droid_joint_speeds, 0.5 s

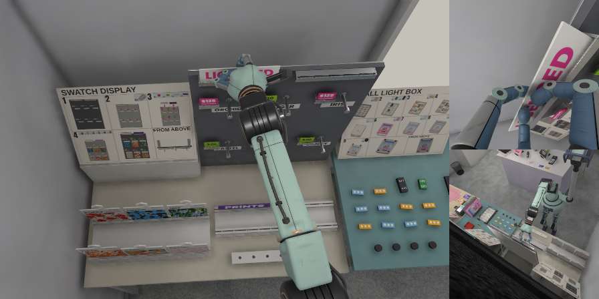R joints -11 29 56 -13 26 -153, 791 130 656, 91 9 -41, -42 19 -89, 14, tips 0 7 138, 17 10 109, -17 10 108. Torso joints 309. Base. Camera 207 200 1425, 41 -2 -91, -5 -100 0

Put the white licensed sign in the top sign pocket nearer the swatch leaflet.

[0.00, 0.00, 0.00, 0.00, 0.00, 0.00, 0.89, 0.000, 0.005, -0.004, 0.000, 0.000, 0.000, 0.000, 0.000, 0.000, 0.000, 0.000, 0.000, 0.000]
